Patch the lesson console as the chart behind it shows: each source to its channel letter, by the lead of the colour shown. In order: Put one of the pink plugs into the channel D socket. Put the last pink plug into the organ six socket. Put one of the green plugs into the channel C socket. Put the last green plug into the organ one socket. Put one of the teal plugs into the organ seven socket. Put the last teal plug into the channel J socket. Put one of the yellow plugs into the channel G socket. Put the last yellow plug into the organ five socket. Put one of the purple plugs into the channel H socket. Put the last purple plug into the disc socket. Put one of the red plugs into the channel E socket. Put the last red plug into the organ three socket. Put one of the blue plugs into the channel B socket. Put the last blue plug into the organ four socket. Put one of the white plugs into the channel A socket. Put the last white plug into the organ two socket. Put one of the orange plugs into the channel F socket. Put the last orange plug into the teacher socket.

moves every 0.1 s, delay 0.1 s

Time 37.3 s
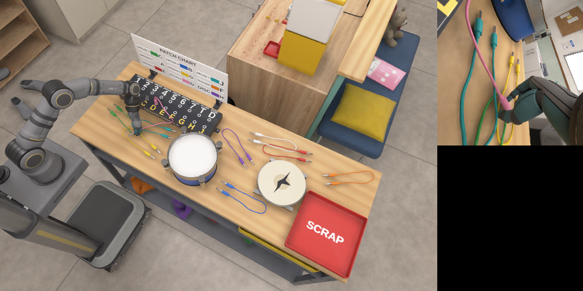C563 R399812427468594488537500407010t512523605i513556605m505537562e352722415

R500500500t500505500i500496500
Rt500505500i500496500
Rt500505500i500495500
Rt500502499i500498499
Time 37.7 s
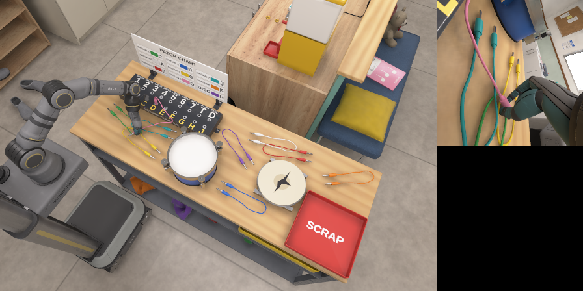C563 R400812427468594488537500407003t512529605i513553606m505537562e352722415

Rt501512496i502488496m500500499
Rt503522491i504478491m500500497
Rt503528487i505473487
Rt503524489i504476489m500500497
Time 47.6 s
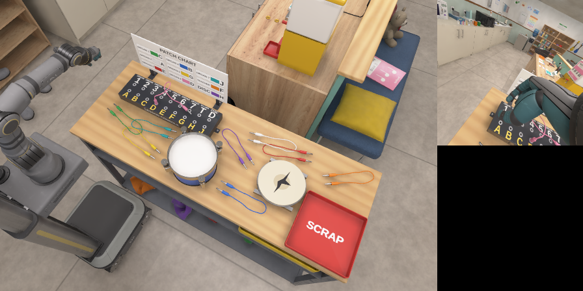C563 R365740472472594517553500585013t513521604i513557605m506536562e333692370

hold
hold
hold
hold
hold
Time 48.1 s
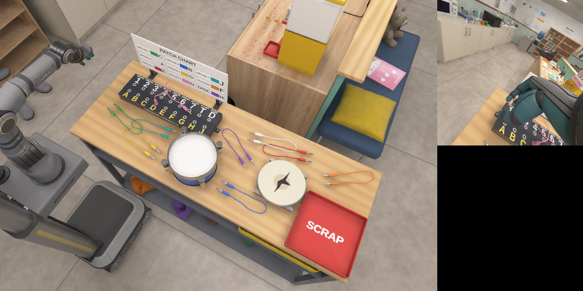C563 R359740472474596514549500587013t513521604i513557605m506536562e331691369

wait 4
R511500499498502496500
R521500497496503492500
R534500494493505489500
R543499492492506487500
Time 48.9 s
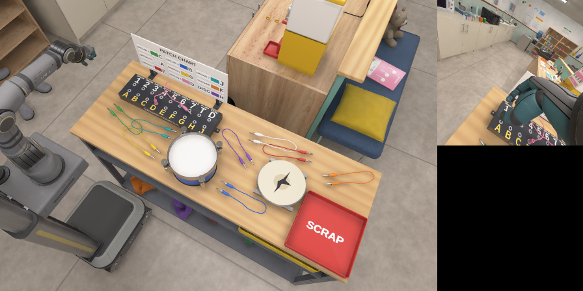C563 R363740472479597512550500586013t513521604i513557605m506536562e330691370

R552498490491506486500
R559498489491506486500
R564499487491506487500
R568501487492506488500
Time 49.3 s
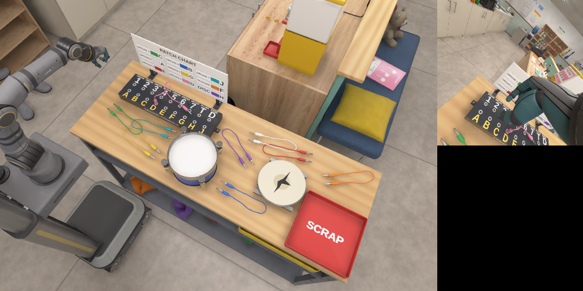C563 R380739468494600504556500583013t513521604i513557605m506536562e330691375

R569501487492505489500
R570501487492505489500
R570501486492505490500
R570501486493504490500
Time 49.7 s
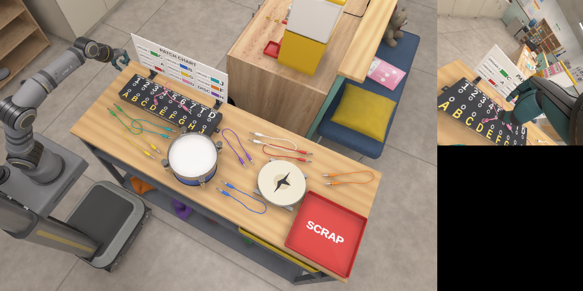C563 R403739464506600495561500580013t513521604i513557605m506536562e342695378

R569501486494504491500e536523513
R569501486494504492500
R569502486494504492500
R567503487494504493500
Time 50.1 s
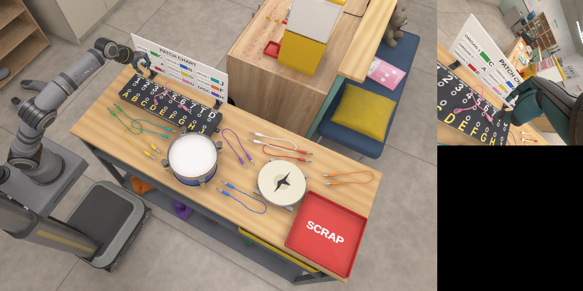C563 R425739459515598488564500577013t513521604i513557605m506536562e354702382

R561511488494503493500
R554521490494503493500
R543535492494503493500
R534547494495503493500
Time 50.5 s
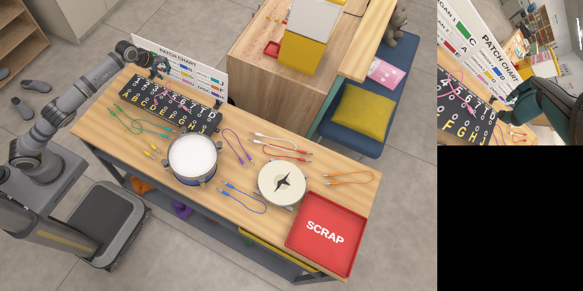C563 R445744455521596480567501574013t513521604i513557605m506536562e363713390

R526558495495503493500
R522564496495503494500
R519567497495503494500e511518503
R517566497495502495500
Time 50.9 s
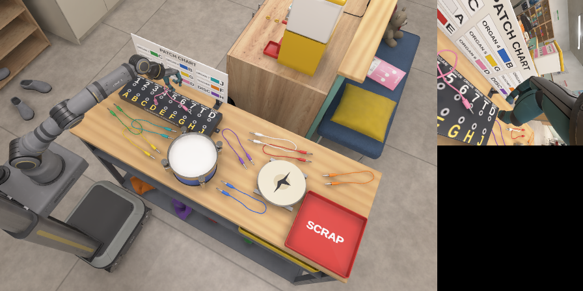C563 R454762453527593474570500572013t513521604i513557605m506536562e367719392

R515562497496502495500
R512556498497502496500
R508546499498501497500
R504535500
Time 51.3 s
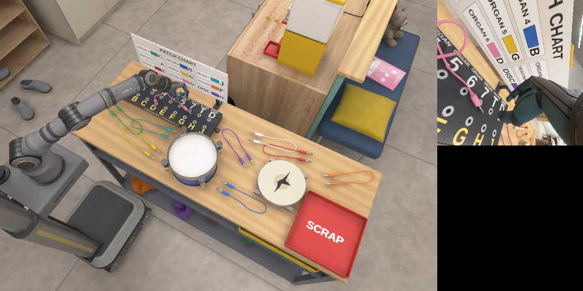C563 R459782452531590469571500570013t513521604i513557605m506536562e370726394

R502522500
hold
hold
hold
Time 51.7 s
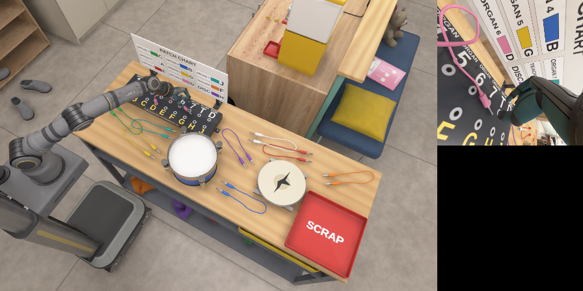C563 R460789452532589468571500570013t513521604i513557605m506536562e371729395

hold
hold
hold
R500499499
R499499499
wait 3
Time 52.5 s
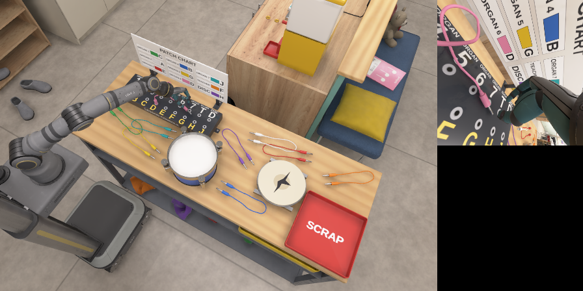C563 R460789452532589468571500570013t513521604i513557605m506536562e371729395

R498508503500500501500
R495517505501500501500
R494524506
R495525505501500501500
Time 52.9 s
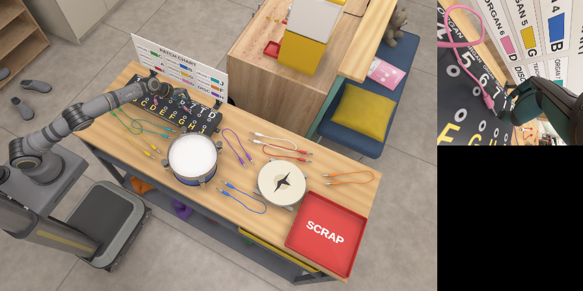C563 R459792453531590468571500570013t513521604i513557605m506536562e371730396

R497523503501500501500
R499519501
hold
R500506500
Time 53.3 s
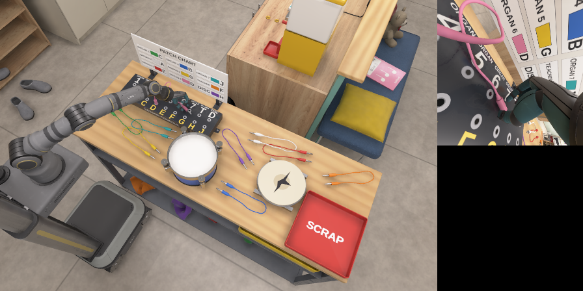C563 R458800454530590469571500570013t513521604i513557605m506536562e372732397

hold
hold
hold
R500499500t500504500i500496500
hold
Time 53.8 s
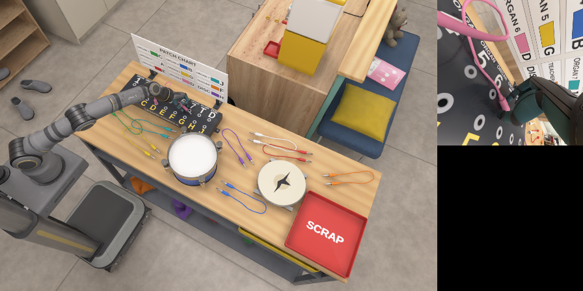C563 R458801454530590469571500570013t513521604i513557605m506536562e372733397

Ri500496500
Rt500503500i500496500
Rt500503500i500496500
Ri500496500
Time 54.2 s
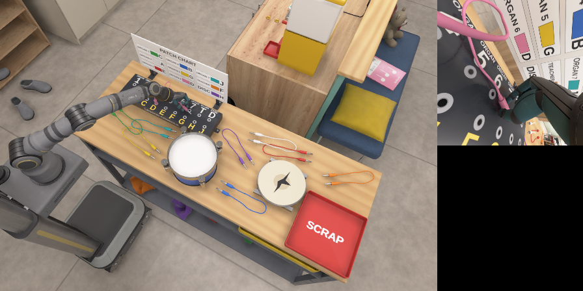C563 R458800454530590469571500570006t513525604i513553605m506536562e372733397

Rt500503500i501495500
Rt500499500i500499500
Rt501508498i502491497m500500499
Rt502517494i503483492m500500497
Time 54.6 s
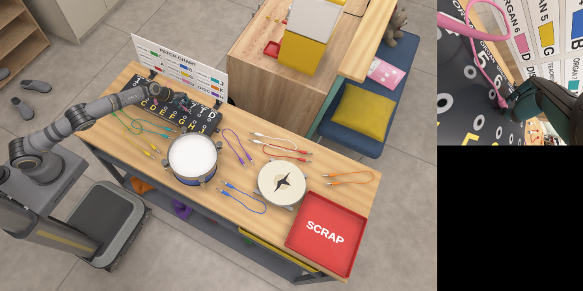C563 R458800454530590469571500570004t513527604i513550606m506536562e372733397

Rt502523490i504478489
Rm500500497
Rt503523490i504479490m500500497
Ri504478489
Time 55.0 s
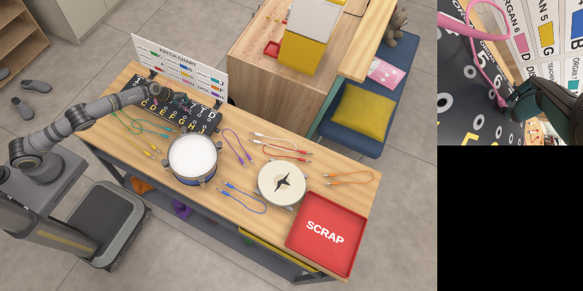C563 R458800454530590469571500570000t513529603i514547605m506536559e372733397

Rt503523489i504477488m500500497
hold
Rt503523490m500500497
Rt503519493i503481491
